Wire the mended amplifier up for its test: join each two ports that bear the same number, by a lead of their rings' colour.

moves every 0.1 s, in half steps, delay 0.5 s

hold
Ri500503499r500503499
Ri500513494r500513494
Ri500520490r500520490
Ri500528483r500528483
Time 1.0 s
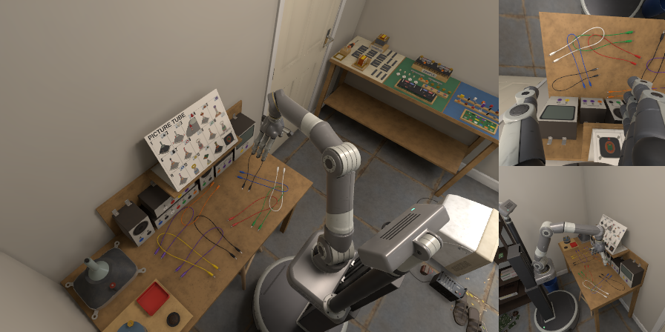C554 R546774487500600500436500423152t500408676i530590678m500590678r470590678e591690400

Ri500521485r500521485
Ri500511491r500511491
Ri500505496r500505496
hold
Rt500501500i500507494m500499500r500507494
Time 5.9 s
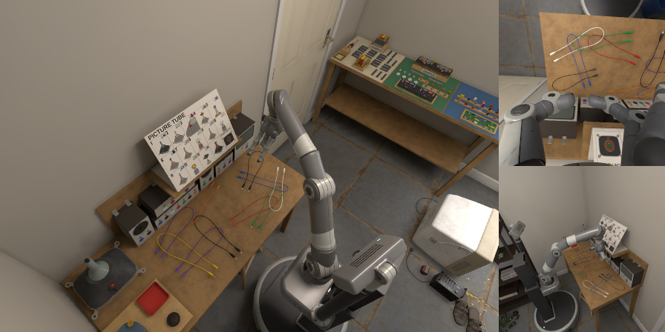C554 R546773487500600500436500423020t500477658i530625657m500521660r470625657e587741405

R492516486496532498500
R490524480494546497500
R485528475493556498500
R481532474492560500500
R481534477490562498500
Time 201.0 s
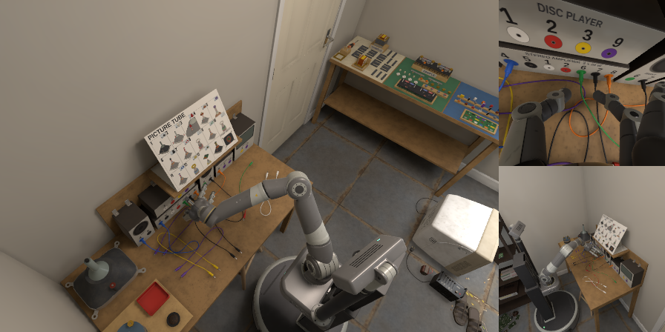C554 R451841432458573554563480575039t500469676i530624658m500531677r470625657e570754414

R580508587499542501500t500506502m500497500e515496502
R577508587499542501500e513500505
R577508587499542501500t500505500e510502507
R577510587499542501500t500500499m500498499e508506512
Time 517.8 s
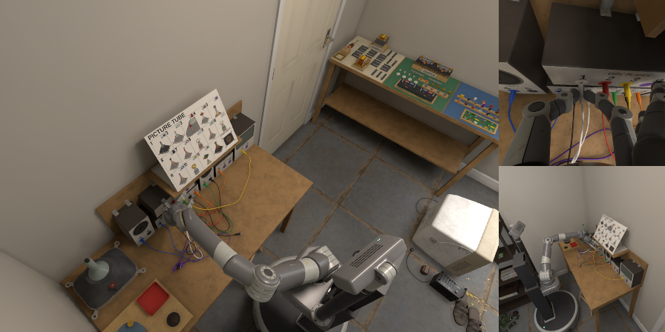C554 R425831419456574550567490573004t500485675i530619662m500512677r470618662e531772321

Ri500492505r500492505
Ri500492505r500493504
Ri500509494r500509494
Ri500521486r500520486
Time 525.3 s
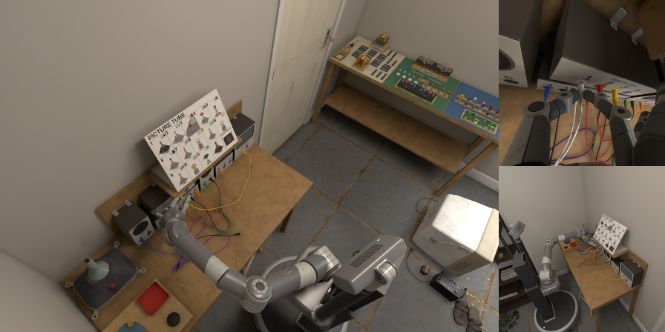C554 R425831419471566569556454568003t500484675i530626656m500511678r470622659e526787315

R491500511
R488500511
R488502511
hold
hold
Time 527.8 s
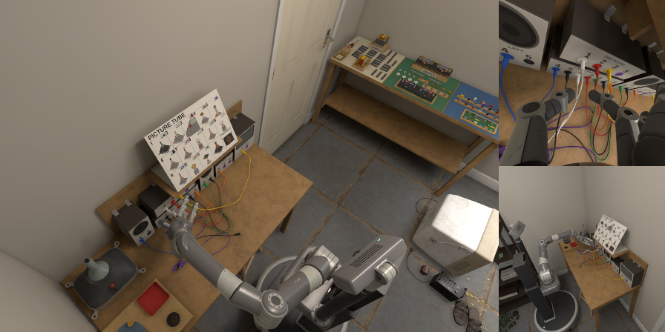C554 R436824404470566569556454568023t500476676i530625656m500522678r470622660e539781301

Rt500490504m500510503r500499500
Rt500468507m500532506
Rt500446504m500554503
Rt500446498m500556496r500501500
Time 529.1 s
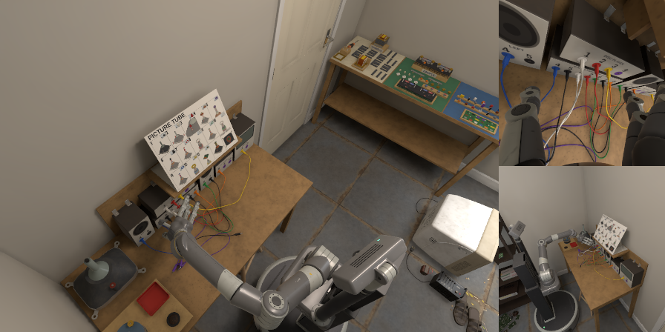C554 R437823403471566569556453568152t500409677i530625656m500590679r470624658e539781301

Rt500523504m500476503
Rt500515500m500476501
Rt500511499m500478500
Rt500510498m500484498
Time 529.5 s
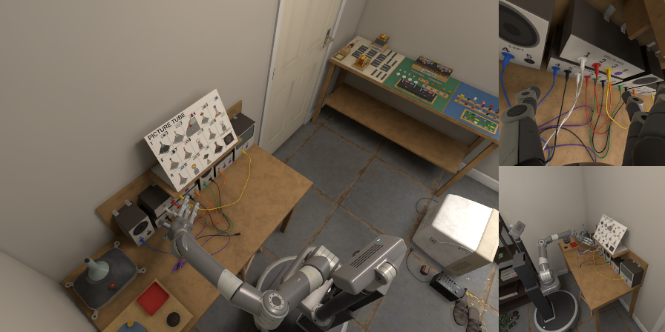C554 R437823403471566569556453568146t500414678i530625656m500583681r470623658e539781301

Rt500513497m500487498
Rt500514496m500490497
Rt500515495m500492497
Rt500514494m500493497
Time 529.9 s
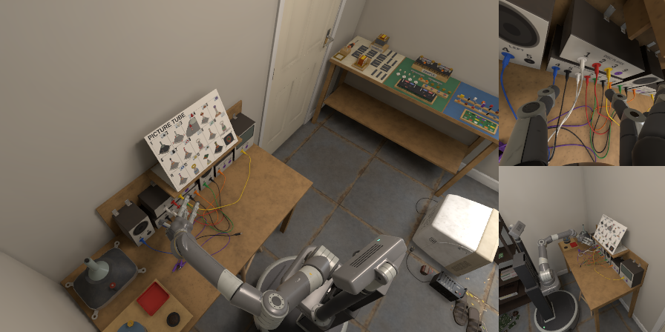C554 R437823403471566569556453568082t500446685i530625656m500552686r470623658e539781301

Rt500511495m500493497
Rm500494497e505484506
Rt500503498e512464516
Re515454522
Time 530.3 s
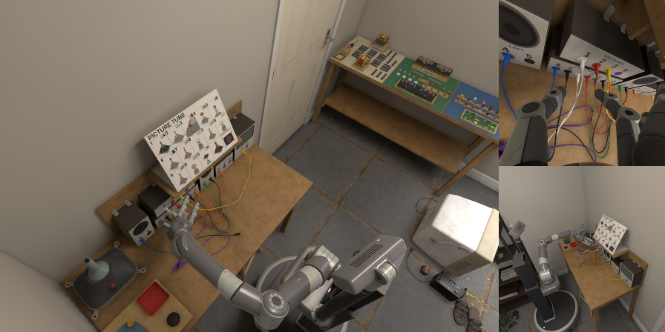C554 R437823403471566569556453568049t500460683i530625656m500533684r470623658e539781301

Re515454525
Re514456528
Re513460529
Re511462530
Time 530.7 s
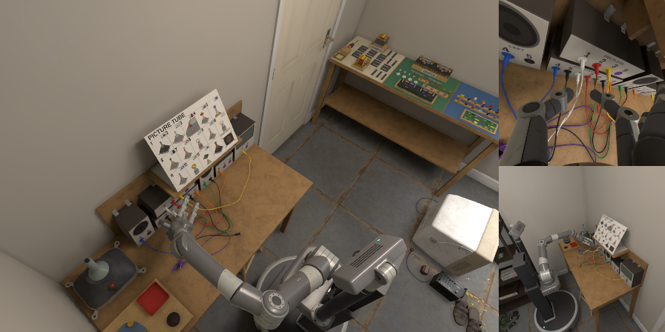C554 R437823403471566569556453568027t500474677i530625656m500524680r470623658e540779301

Re513462532
Re511464533
Re510466534
Re510468534
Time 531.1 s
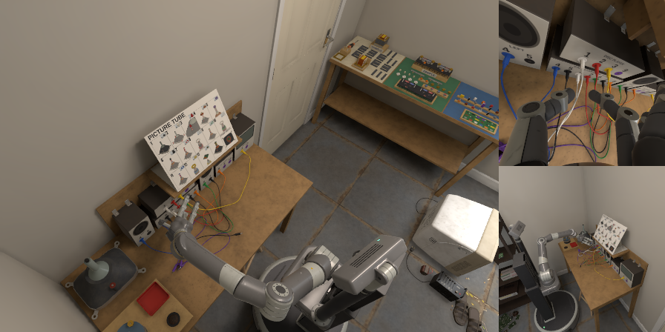C554 R437823403471566569556453568024t500475676i530625656m500523679r470623658e543770307

Re508472536
Re510472537
Re508474539
Re508476539
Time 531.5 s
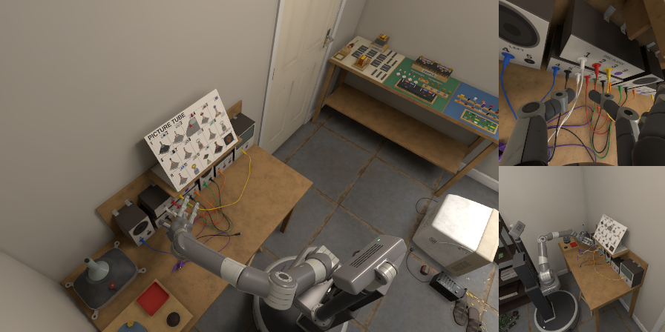C554 R437823403471566569556453568024t500475676i530625656m500523679r470623658e545761314

Re507478540
R501498499t500485497m500518494e508480536
R507492493t500486490m500512482e512482519
R518490484497500500500t500490483m500509483
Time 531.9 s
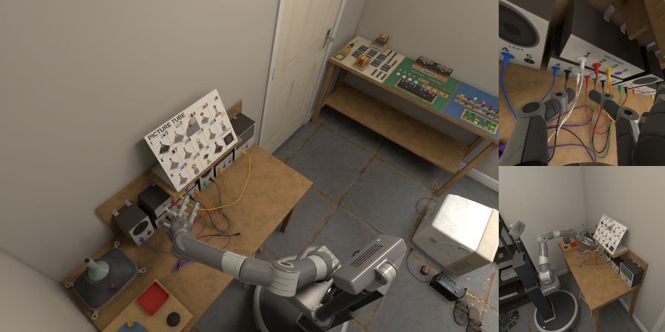C554 R437823403471566569556453568024t500475676i530625656m500523679r470623658e547755321

R537500469493502501500t500498485m500499489
R556518457489504502500t500503490m500493496
R570536449484506504500m500490499
R576548444482506501500t500502499m500487499
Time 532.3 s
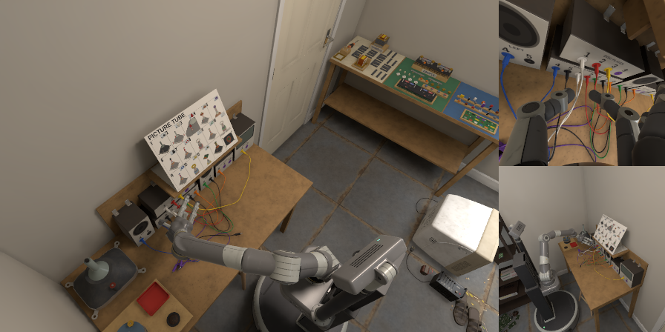C554 R437823403471566569556453568029t500473675i530625656m500525677r470623658e549750330

R579552444480504499500t500504502m500488500
R579550444479504501500t500507502m500494500
R579548444479504501500t500512501m500495500
R576548444480504499500t500511500m500496500
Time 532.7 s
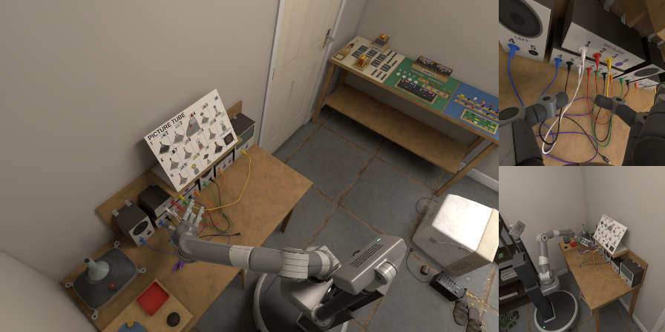C554 R445824397471569566558458570041t500467659i530625656m500531661r470623658e556745330

R567548449483504499500t500503500m500499500
R553546460486502499500t500503497i500496503m500489495r500499500
R532540479t500502499i500500501m500499500r500502498
R513528491496500498500t500504500
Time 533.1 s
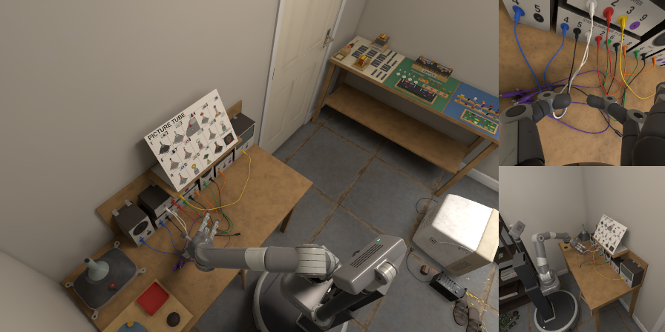C554 R460834386472576558560467573025t500470658i530625656m500518660r470623658e569737331

R504514496t500504501
Rt500506497i500497503m500491495r500501499
Rt500502500i500501500m500501500r500504496
hold
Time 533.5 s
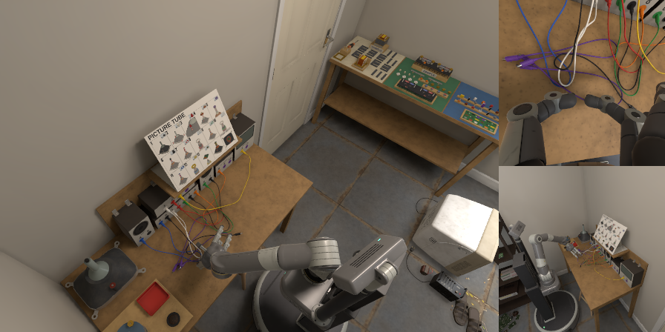C554 R477846373472584547562479575010t500479658i530624657m500513659r470622659e578733335

hold
hold
R500506506i500502498
R497514511
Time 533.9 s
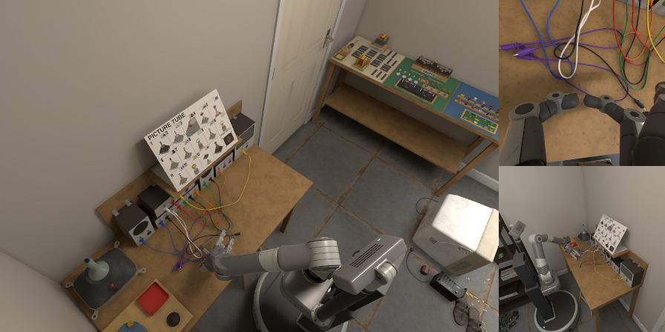C554 R479850372473585546562479575004t500484657i530624657m500511659r470622660e577733334

R495526521
R493536528
R495544527
R496544520
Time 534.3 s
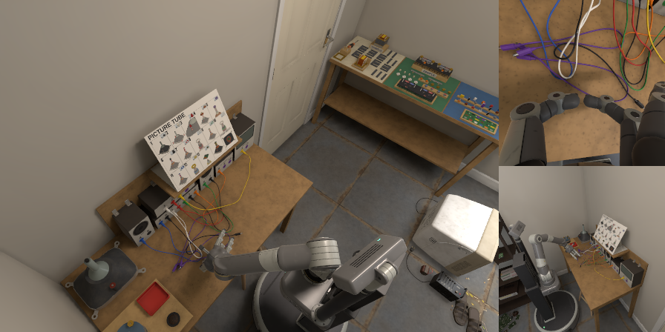C554 R479849372473585546562479575006t500484658i530623659m500513660r470622660e577733334

R497534511
R500522503
R504510496
R510502493
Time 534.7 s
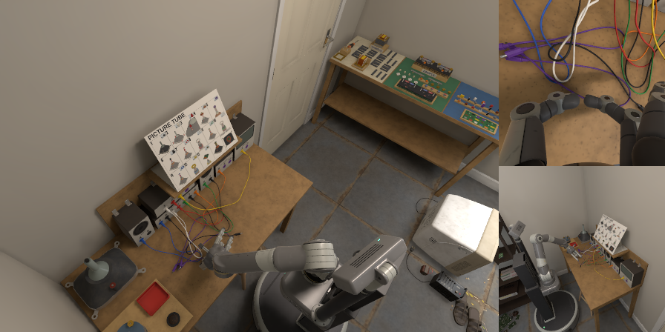C554 R477855376473585546562479575006t500484658i530623659m500513660r470622660e573735333

R522500488
R533500483
R541500479
R542502475
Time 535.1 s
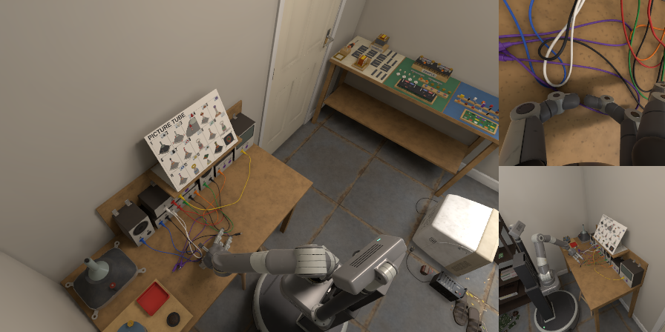C554 R477862379473585546562479575006t500484658i530623659m500513660r470622660e567738330

R545502475
R545500475t500499501
R541500479
R535500482
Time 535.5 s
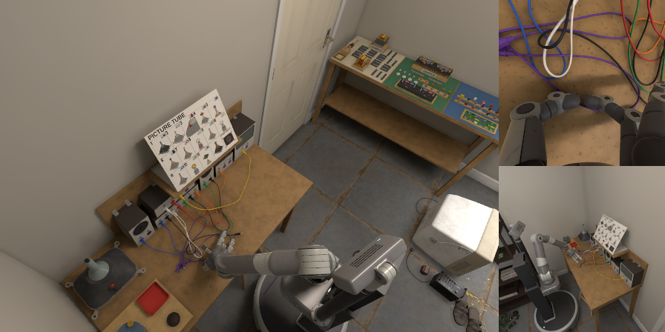C554 R481863376473585545562480575006t500484657i530623659m500513660r470622660e571737329

R525502488
R514502492
R507502496
hold
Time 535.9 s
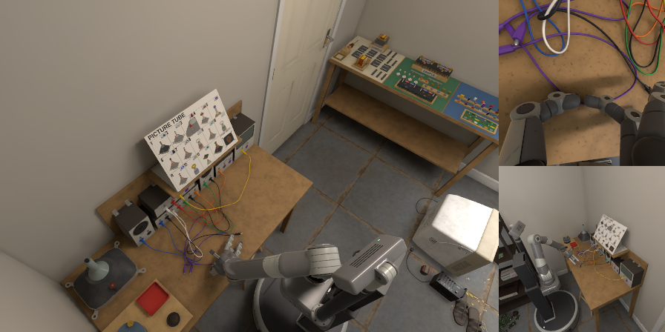C554 R491863371472585545562480576006t500484658i530623659m500513660r470622660e579734329

R500500500
hold
Rt500494501m500505501
R500494500t500490501m500507501
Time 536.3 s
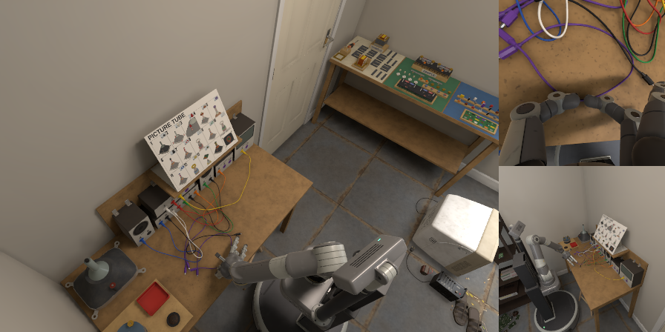C554 R496863368472585545562480576006t500484658i530623659m500513660r470622660e583733330

R500484500t500489500
R500468500t500493500m500504500e519486542
R500454500t500499500e526482561
R500450503t500502500e528482564
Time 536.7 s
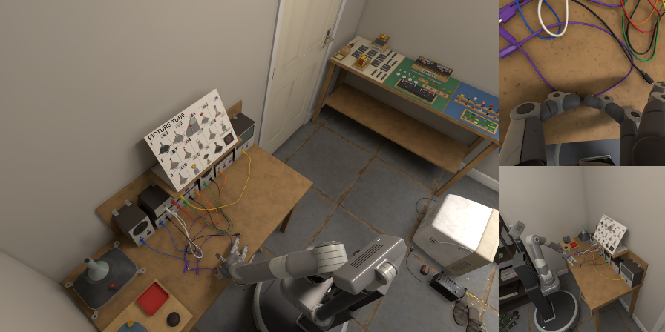C554 R496863368473585545562480575006t500484658i530623659m500513660r470622660e583733331

R499452501e526488555
R499464501e518492538
R500478500
R500490500
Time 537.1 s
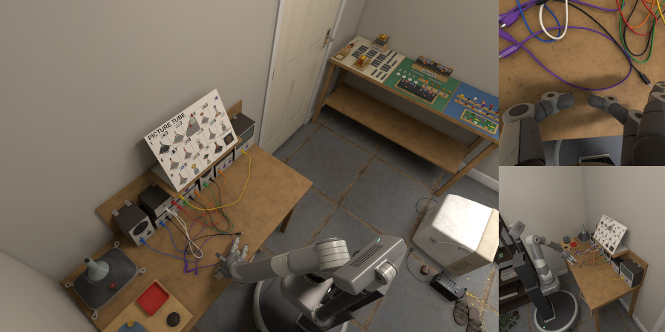C554 R497859368473585545562479576022t500475658i530623659m500520661r470622660e586731335

hold
hold
hold
R493490498499496501500
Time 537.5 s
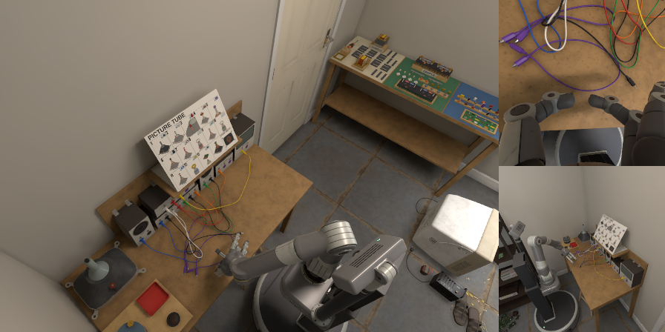C554 R496850368473585545562480576021t500476658i530623659m500521660r470622660e591728347

R486482497500486503500
R469486493500470506500
R451494488500456508500
R440500487500444511500
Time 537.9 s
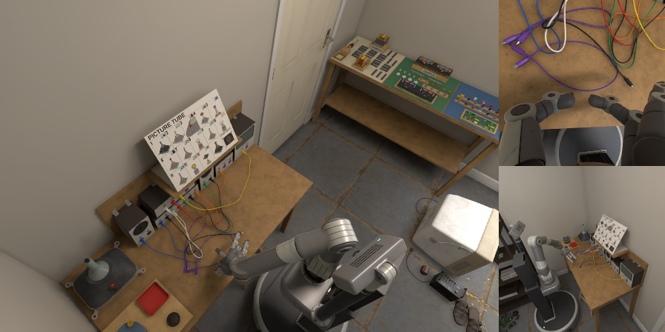C554 R497848368473585545562479576021t500477658i530623659m500521660r470622660e592728348

R438504486498442513500
R452504489497454511500
R466500493497468508500
R475500493497474506500
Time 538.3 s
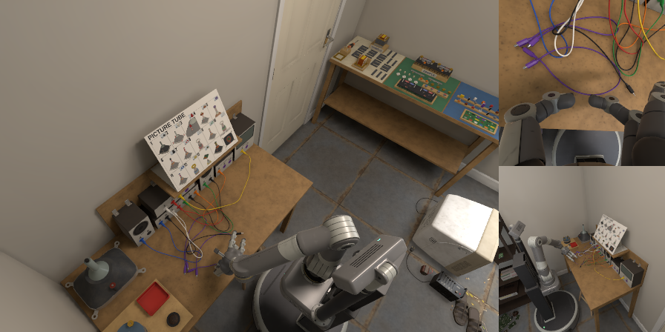C554 R493845367466584541553481583021t500477658i530623659m500521660r470622660e594727352

R476500495497474506500
R476500495498476507500
R483500496498482504500
R489502497499490501500
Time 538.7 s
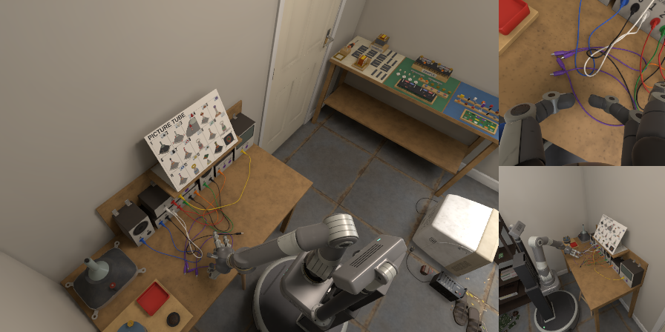C554 R480846364447581523519485597021t500477658i530623659m500521660r470622660e593727353

R493502498499492501500
R494500497499492501500
R493498501500494503500
R493500498500494503500
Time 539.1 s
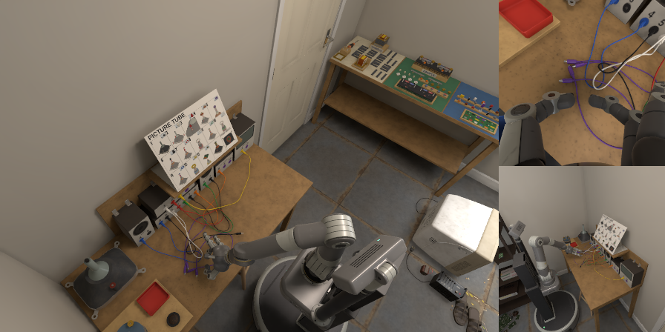C554 R474846362440579511501487599021t500477658i530623659m500521660r470622660e592728353

R494504497499492501500
R494502500499492501500
R493500498499492501500
R493498498499492501500
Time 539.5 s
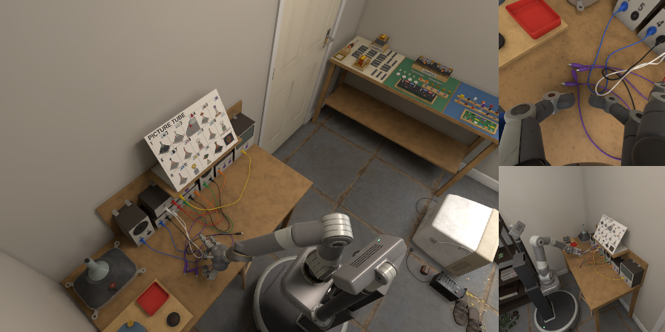C554 R472846361438579506494487599021t500477658i530623659m500521660r470622660e590728354

R493500498499494501500
R494502497499494501500
R493502495499492501500
R493500498499492501500
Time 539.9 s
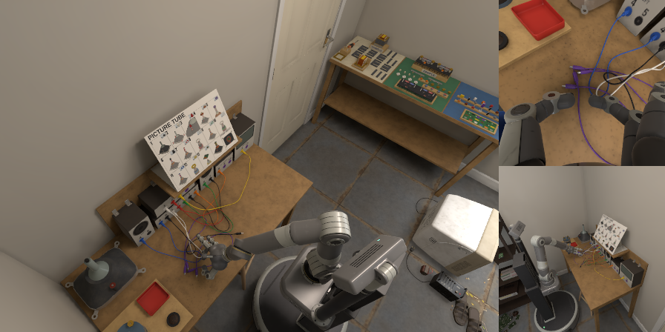C554 R470846361437578503489487599021t500477658i530623659m500521660r470622660e589728356

R492498500499492501500e494502517
R486504497497490503500e486504523
R482512495497490503500e479508536
R485510498500492503500
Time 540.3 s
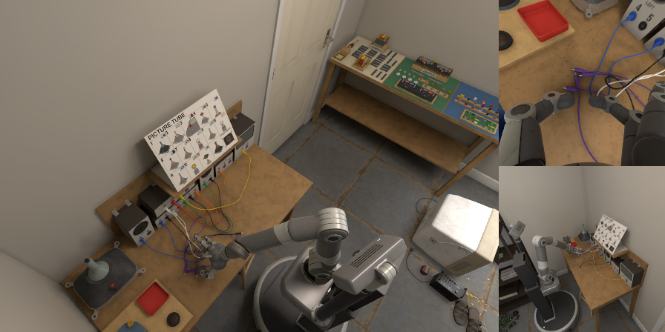C554 R469847361436577500485488598021t500477658i530623659m500521660r470622660e587728359

hold
hold
hold
hold
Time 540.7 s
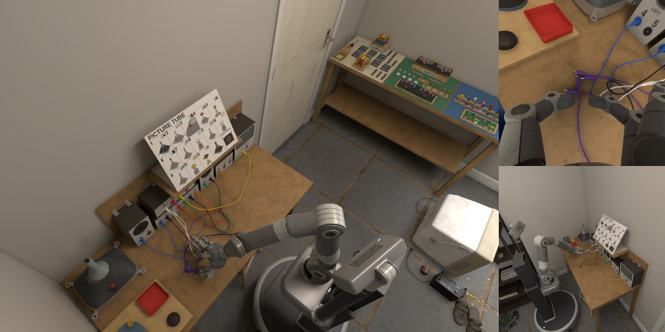C554 R467847360436576494478489597021t500477658i530623659m500521660r470622660e585729363

hold
R497504500499502499500t500499500m500501500
R493510498499506499500
R490512495500508497500
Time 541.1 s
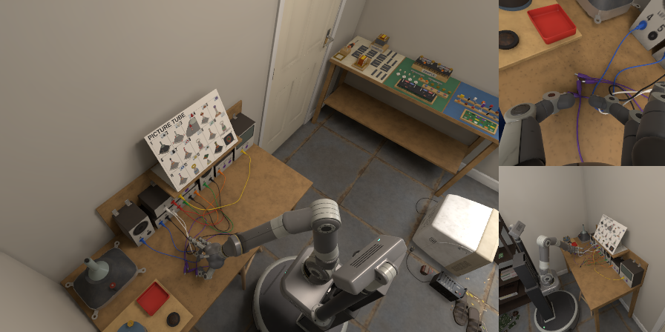C554 R465848360435576492475489596021t500477658i530623659m500521660r470622660e583730368

R490512498501508499500
R489512497501510499500
R489514500500510497500
R489512497501508499500
R489516497501510499500
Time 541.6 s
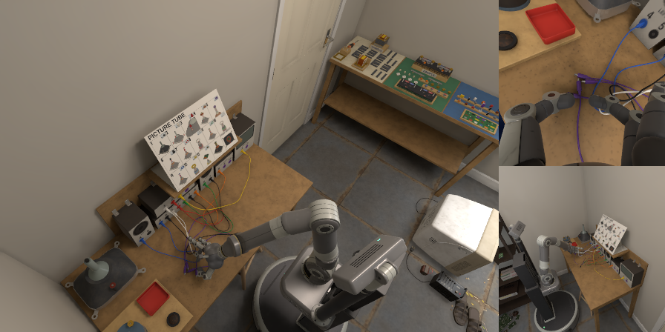C554 R464849360435576493477489597022t500476658i530623659m500522660r470622660e582730367

R487518498500512497500
R487518495500510497500
R489518497501510499500
R487518498503510497500
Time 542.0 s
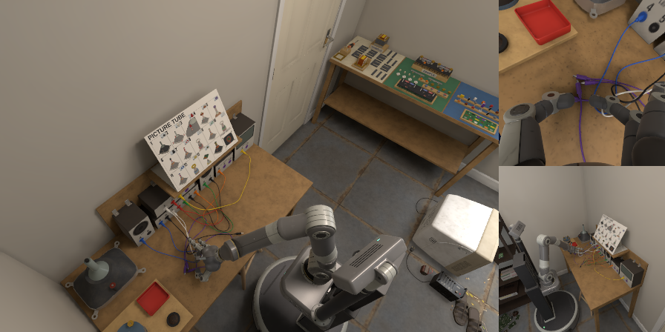C554 R462852359436577496482490598023t500476658i530623659m500522661r470622660e577731361

R489526497501508499500
R490534498501506499500
R496530504
R497518494
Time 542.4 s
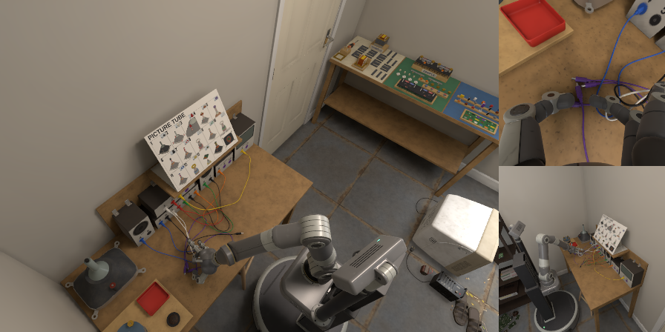C554 R459856358438578502490490599023t500476658i530623659m500522661r470622660e573732353

R500508500
Rr500505495
R501506501500500500500
Rr500506494
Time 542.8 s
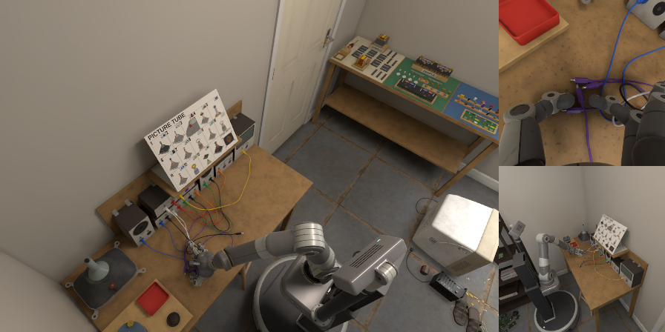C554 R457862359439579507496489599023t500476658i530623659m500522661r470622660e566735348

Rr500506494
Rt500503501i500502498m500495499r500503497
Rt500504501r500501499
Rm500495500
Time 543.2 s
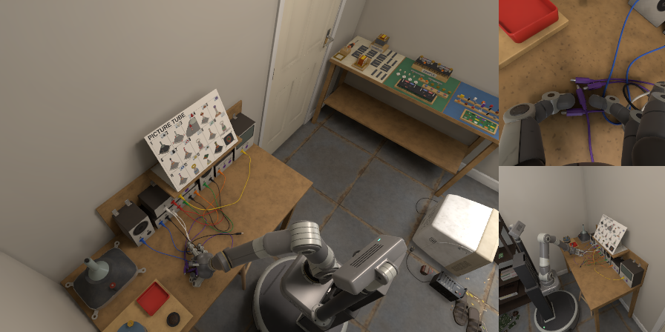C554 R456864358439579507496489599022t500476657i530623659m500522661r470622659e565736350

Rt500503501m500495500r500501499
Rt500503501m500495500
R501504501t500503501m500495500
Rt500502499i500502498m500494497r500501499
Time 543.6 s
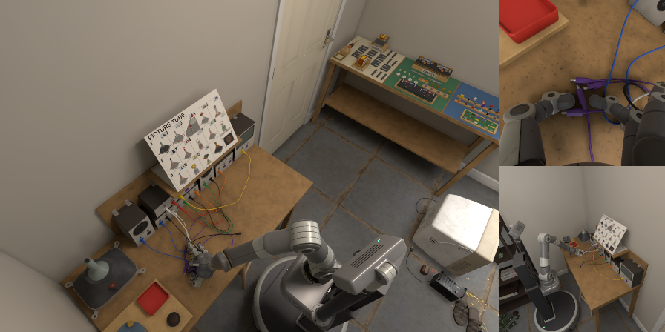C554 R456864358439579506496489599021t500477657i530623659m500521660r470624657e565736350

Rt500511494i500499501m500481488r500498501
Rt500519488i500496504m500470478r500495504
Rt500522486i500492506m500469476r500492507
Ri500491507m500468476r500491507
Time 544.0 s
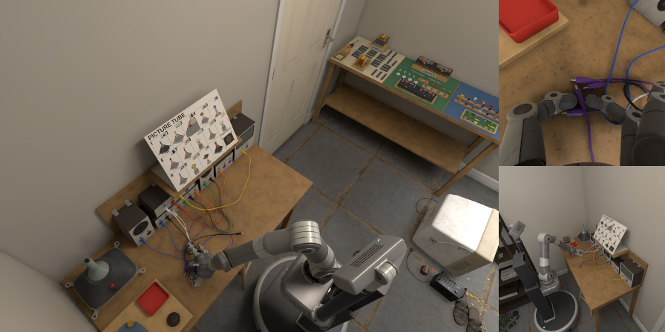C554 R456864358439579506496489599011t500480657i530622659m500515660r470623658e565736350

Rt500523485i500492506r500490507
Ri500492505m500467474
Rt500523485r500492506
Ri500495503m500466473
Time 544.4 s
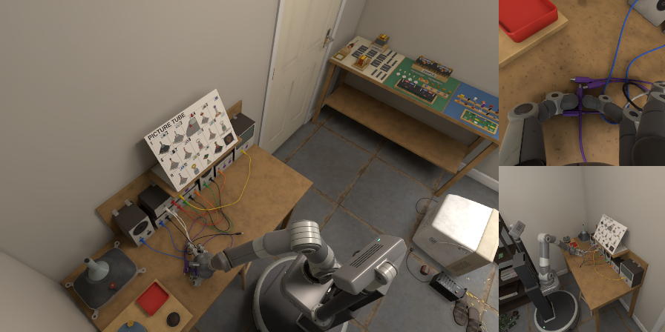C554 R456864358439579507497489599005t500482657i530620661m500511658r470620661e565736350

Rt500523484i500493504r500492506
Ri500512491r500509492
Ri500519486r500515486
Ri500520485r500516484
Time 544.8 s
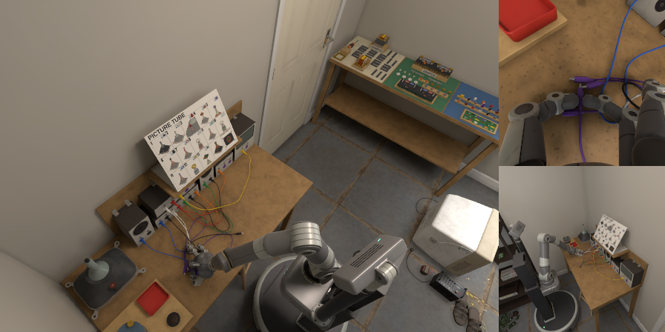C554 R457864358439579508497487599004t500483658i530610669m500511659r470618663e565736349

Ri500512490r500508492
Rr500498502
Rr500494506
Rr500494506
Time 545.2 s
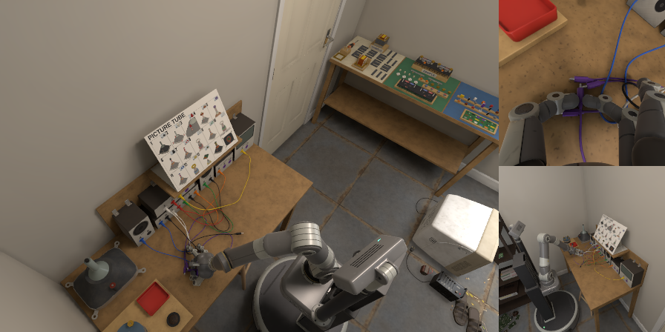C554 R457864358439579508497487599004t500483658i530605671m500511660r470619662e565736349

hold
hold
hold
R501498499
